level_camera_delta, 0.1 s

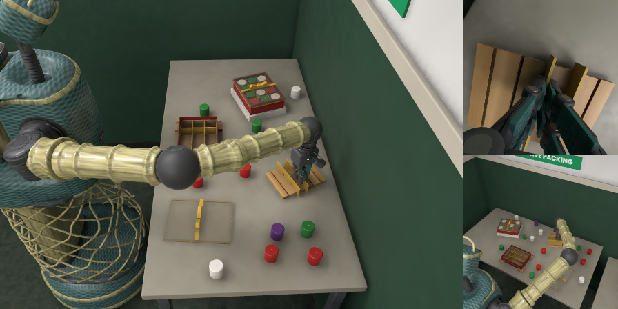R 263 1059 946, 1 100 0, -90 1 -44, 2. Base. Camera 1098, 1 71 71, 100 -1 0

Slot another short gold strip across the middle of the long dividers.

R499484500500499500498 B500500500
